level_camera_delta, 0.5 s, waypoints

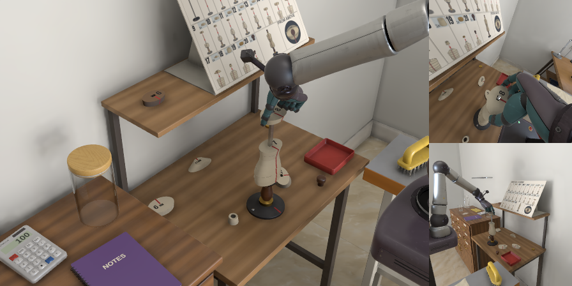R 146 748 1128, -25 95 19, 60 0 80, 49, tips 14 4 124, 15 91 125, 7 45 63, -10 43 56, -22 42 50. Base. Camera 1070, 0 60 80, 100 0 0

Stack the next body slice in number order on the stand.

R500574500500500500485t500511500i500490501m500500500r500500500l500500500 B500500500
